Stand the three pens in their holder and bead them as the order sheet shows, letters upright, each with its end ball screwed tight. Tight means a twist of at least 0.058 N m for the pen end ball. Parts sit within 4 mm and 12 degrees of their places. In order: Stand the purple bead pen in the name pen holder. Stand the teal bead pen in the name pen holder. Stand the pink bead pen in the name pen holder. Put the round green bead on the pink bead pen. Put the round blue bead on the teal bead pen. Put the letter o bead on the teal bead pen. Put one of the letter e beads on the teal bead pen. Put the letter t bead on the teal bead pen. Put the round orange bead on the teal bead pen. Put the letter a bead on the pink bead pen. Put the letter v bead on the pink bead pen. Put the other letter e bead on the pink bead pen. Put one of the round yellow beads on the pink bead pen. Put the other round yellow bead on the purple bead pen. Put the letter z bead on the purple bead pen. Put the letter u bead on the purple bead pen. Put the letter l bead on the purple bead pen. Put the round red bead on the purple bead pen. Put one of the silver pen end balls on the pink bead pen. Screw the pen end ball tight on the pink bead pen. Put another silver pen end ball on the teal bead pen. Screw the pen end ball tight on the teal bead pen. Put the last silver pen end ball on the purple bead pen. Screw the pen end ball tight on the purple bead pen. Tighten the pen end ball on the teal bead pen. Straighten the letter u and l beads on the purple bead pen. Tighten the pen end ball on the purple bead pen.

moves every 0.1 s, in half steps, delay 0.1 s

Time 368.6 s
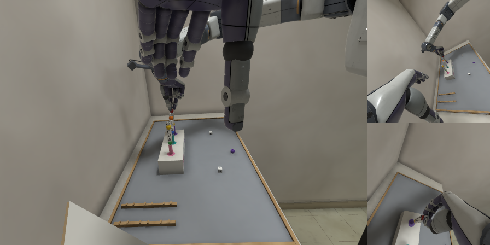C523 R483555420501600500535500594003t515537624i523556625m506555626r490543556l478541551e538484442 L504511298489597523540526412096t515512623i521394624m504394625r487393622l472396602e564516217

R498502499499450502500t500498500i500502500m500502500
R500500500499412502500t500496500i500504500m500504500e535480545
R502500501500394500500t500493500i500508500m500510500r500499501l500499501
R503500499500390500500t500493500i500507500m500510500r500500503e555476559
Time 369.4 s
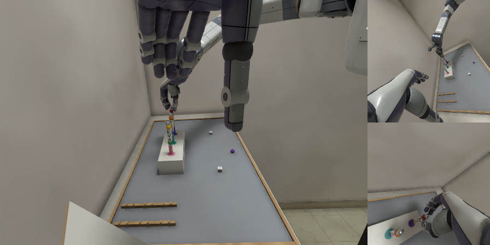C523 R484555420501600500420501560021t515529624i524564625m506565626r490541561l478540555e560477463 L504511298489597523540526412096t515512623i521394624m504394625r487393622l472396602e564516217

R502498501499402502500r500501503l501499504
R502500501498414499500r500500502l500500502e543484522 Le498500499
R499500502497424501500
R497498503497436501500r500499501
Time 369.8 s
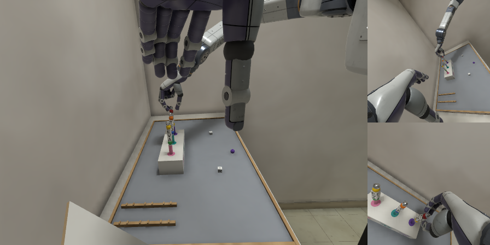C523 R484555420501600501400501493021t515529624i524564625m506565626r490541565l479539559e570474468 L504511298489597523540526412096t515512623i521394624m504394625r487393622l472396602e564516217

R499498504497444501500
R499498504497448501500
R499500504500448500500
R497500501500444500500e494524500
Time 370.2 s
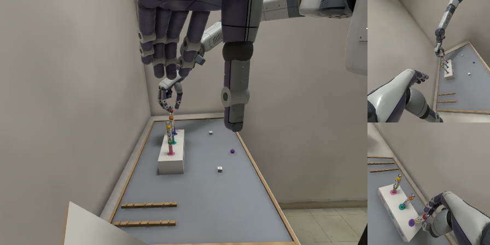C523 R484555421500600500412500453021t515529624i524564625m506565626r490540566l478539559e570473469 L504511298489597523540526412096t515512623i521394624m504394625r487393622l472396602e564516217

R498502499500442500500
R499502502500442500500
R499498502500436500500
R500500500498418499500
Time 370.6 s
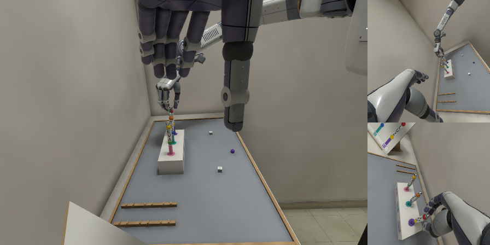C523 R484555421501600501439501421021t515529624i524564625m506565626r490540566l478539559e567479467 L504511298489597523540526412096t515512623i521394624m504394625r487393622l472396602e564516217

R500500500498404499500
R498500499500396500500
R496500499500390500500e416516433
R498502499500390500500
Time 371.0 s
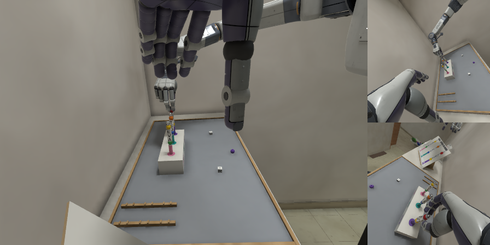C523 R484555421500600500507500400021t515529624i524564625m506565626r490540566l478539559e552485457 L504511298489597523540526412096t515512623i521394624m504394625r487393622l472396602e564516217

R497500501502388501500e416506416
R497500501503388499500
R498498499503388499500t500505500i500496500m500495500
R498500499503390499500e453492431
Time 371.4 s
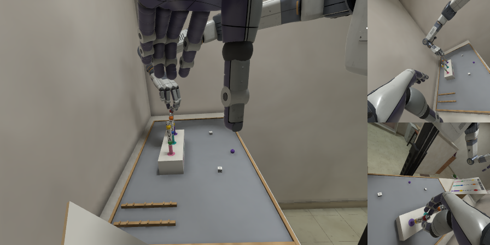C523 R484555421500600498578499437021t515529624i524564625m506564626r490540566l478539559e537486440 L504511298489597523540526412096t515512623i521394624m504394625r487393622l472396602e564516217

R497500501504400501500t500505500i500496500m500494500
R497498503504440501500t500505500i500496500m500494500
R499498502503478499500t500505500i500496500m500494500
Rt500505500i500495500m500494499
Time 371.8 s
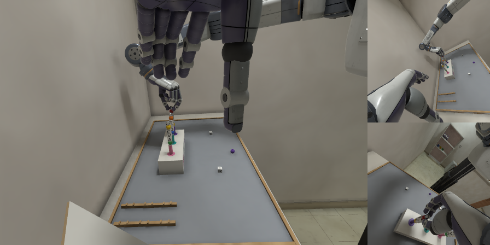C523 R483555421500600499599500490008t515535625i524559625m506557626r490540566l478539559e533485433 L504511298489597523540526412096t515512623i521394624m504394625r487393622l472396602e564516217

R499502502502510501500t500500499i500495500m500499499
R499502502502548501500i500495500e510500514
R501500503502584501500t500507498i499499499m500496498
R503500503500602500500t501515496i499498498m500493497r500501498l501500498
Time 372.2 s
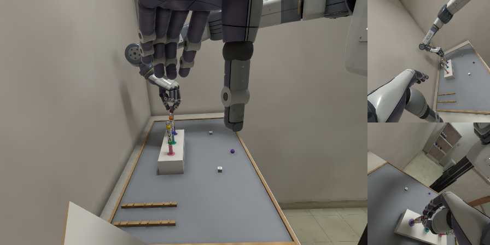C523 R483555421500600500595500468006t515534624i524554626m506556626r490540566l478539559e535485437 L504511298489597523540526412096t515512623i521394624m504394625r487393622l472396602e564516217

R503500503500606500500t503520494i498496497m499490496r500500497e553502571
R503500503500604500500i498493498m499490496r500500497l501500497
R502500501500606500500i498492497m499489495r500500497
R502500501499604502500t502516494r500500497l500500498e582490579
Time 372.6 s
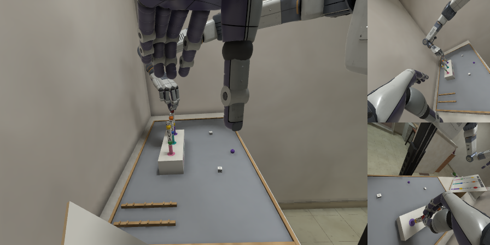C523 R484555421501600501545500411003t515538624i523556625m506556626r490540563l479539557e547486452 L504511298489597523540526412096t515512623i521394624m504394625r487393622l472396602e564515216

R502500501499606502500r500500497l500500498
R502500501499604502500t501516494r500500497l500501498
R502500501499602502500e575476551
R501500498497590501500r500501497l500501498
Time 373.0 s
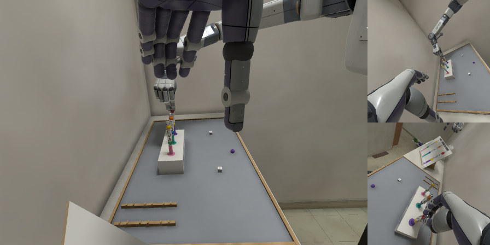C523 R484555421501600501470501405003t515538624i524556625m506555626r490540559l479540554e564482465 L504511298489597523540526412096t515512623i521394624m504394625r487393622l472396602e564516217

R501500498499578502500e540470523
R500500500499570502500
R501500498499560502500r499501499l500501498
R501500498500556500500t501514495i499494498m500491496e508474503 Le498500499
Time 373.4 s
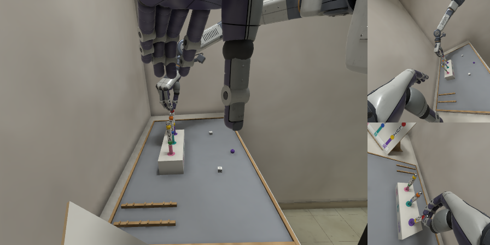C523 R484555421500600500423500436003t515538624i523556625m506555626r490541557l479541552e571476469 L504511298489597523540526412096t515512623i521394624m504394625r487393622l472396602e564515216

R501500498500554500500t501512496i499495498m500492496r500501499
R501500498500554500500r500502499
R501500498500558500500e496498499
R498500499500562500500t502514495i499495498m499490495
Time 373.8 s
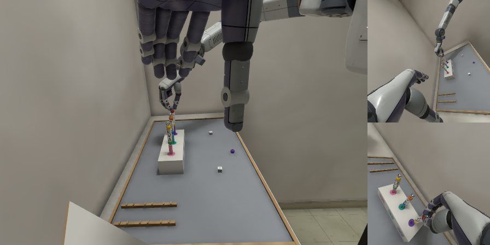C523 R484555420500600500404500471004t514537624i524555625m507556626r490543556l478542551e571474469 L504511298489597523540526412096t515512623i521394624m504394625r487393622l472396602e564515216

R498500499500566500500t502516495i499494498m498488495
R498500499501580498500t503517494e463508480
R496500499501596498500m499489495
R496500499500602500500i498493498
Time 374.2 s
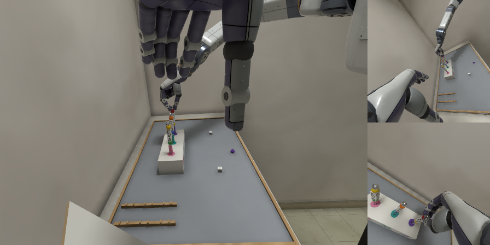C523 R484555420501600499403501526003t514538624i524555625m506555626r490543556l478542551e564475465 L504511298489597523540526412096t515512623i521394624m504394625r487393622l472396602e564516216

R496500499502604501500e425502449
R496500499503606499500
R496500500501602496500t505518494i499496498
R496500499501584498500
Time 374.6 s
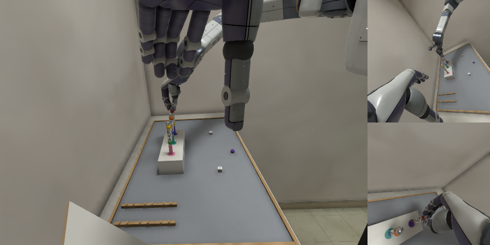C523 R484555420499600500449500586003t513537624i524554625m507556626r490543556l478542551e549478454 L504511298489597523540526412096t515512623i521394624m504394625r487393622l472396602e564516216

R498500499501560498500e463504463
R498500499499550497500
R498500499499548497500t507518494m498487494
R498500499499548497500
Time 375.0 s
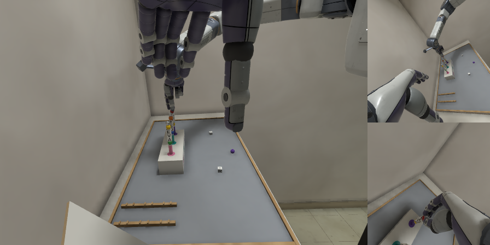C523 R483555420499600500492500600003t512537625i524553624m507557627r490543556l478542551e542479447 L504511298489597523540526412096t515512623i521394624m504394625r487393622l472396602e564516216

R497500501499548497500
R497500501501548498500
R497500501500546500500
R498500499498530499500
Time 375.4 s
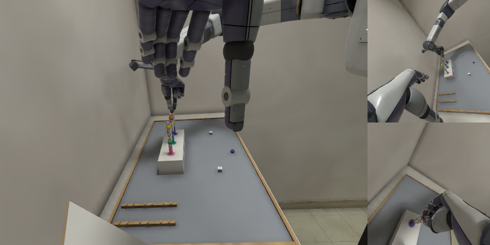C523 R483555420500600501527499596003t513537624i524554625m505556627r490543556l478542551e538482442 L504511298489597523540526412096t515512623i521394624m504394625r487393622l472396602e564516216

R500502500
hold
hold
R500502500500498500500t502513495i499497499m500489494
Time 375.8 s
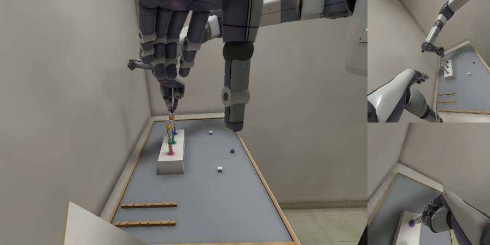C523 R483555420500600500535500594002t516538625i524553624m505556627r490543556l478542551e538483442 L504511298489597523540526412096t515512623i521394624m504394625r487393622l472396602e564516216

R500502500500488500500t501505499i500499500m500496498
R500500500498452499500t500499500i500501500m500501500e517482523
R500500500498418499500t500497500i500503500m500503500
R502500501500402500500t500495500i500505500m500505500
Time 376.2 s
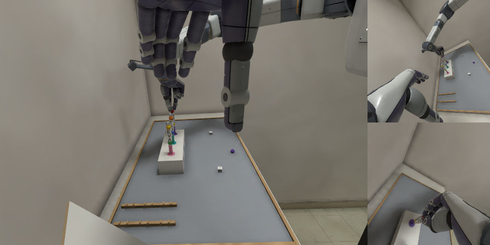C523 R483555420501600500511500599004t516537625i524554625m504557627r490543556l478542551e541480446 L504511298489597523540526412096t515512623i521394624m504394625r487393622l472396602e564515216

R504500500499400502500t499491499i501510500m501510499r500499502l500499501e551476557
R503500499497398501500t499493500i500508501m501507499r500498506l501498505
R501500498498398499500t499496500m501503499r500498504l500499504
R502500501500398500500t499500500r500498506l500499503e573490557
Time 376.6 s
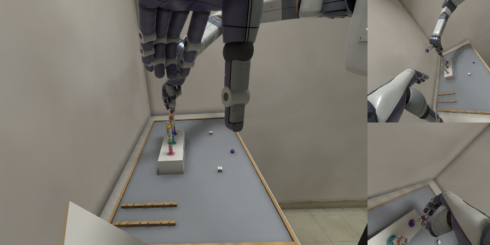C523 R483555420501600500440501580021t516529624i524564625m505566626r490542560l479540554e553477458 L504511298489597523540526412096t515512623i521394624m504394625r487393622l472396602e564516216

R504500501499398502500m501499500r500499505l501498503
R502498501497400501500
R501500503497404501500l501499502e557488531 Le501500498
R499500504497418501500r500500501l500500501
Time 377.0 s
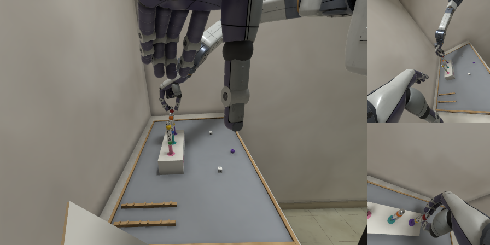C523 R484555420501600500401501517020t515529624i524564625m506565626r490540565l479538557e567474467 L504511298489597523540526412096t515512623i521394624m504394625r487393622l472396602e564515216

R499498502497436501500r500500501e518482509 Le501500498
R499500502497442501500l500501501
R497498501499446502500t500505500i500495500m500494500l500501502
R499500504500448500500
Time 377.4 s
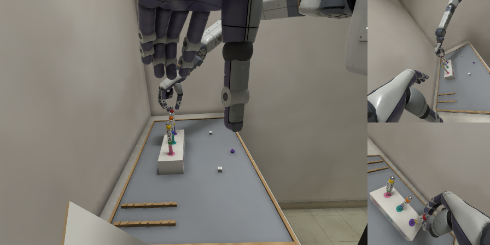C523 R484555420501600500405500468020t515529624i524564626m506565626r490540566l479539559e570471468 L504511298489597523540526412096t515512623i521394624m504394625r487393622l472396602e564515216

R499500504500450500500t500505500i500494500m500494500l500500501e503524503
R497500501500448500500t500504500i500494500m500494500
R501500503500456500500t500504500i500494500m500494500e500534500 Le500500500
R500498500499476502500t500501500i500494500m500499500
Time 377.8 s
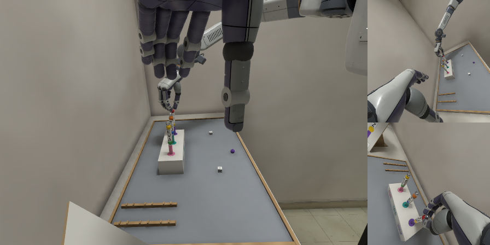C523 R484555421501600500424501435008t515535625i524557626m506557626r490540566l478539560e570477468 L504511298489597523540526412096t515512623i521394624m504394625r487393622l472396602e564515216

Rt500503499i499498499m500498499
R500500500500498500500t501510497i498496498m500495497r500500498l500500498
Rt501516494i498494497m499492496r500500497l501500497
Rt501513496i499495498m499494497
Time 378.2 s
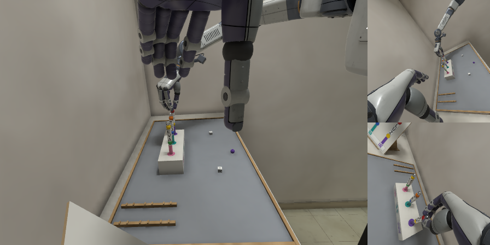C523 R484555421500600500428500430005t515535624i524555626m506556626r490540565l478539559e570478468 L504511298489597523540526412096t515512623i521394624m504394625r487393622l472396602e564515216

R500500500500508500500t500511496r500500497l501501497
R501500498500526500500i499495498m500494497r500500497
R501500498500540500500l501501498
R503500499500546500500t501510497r500500497l500500498
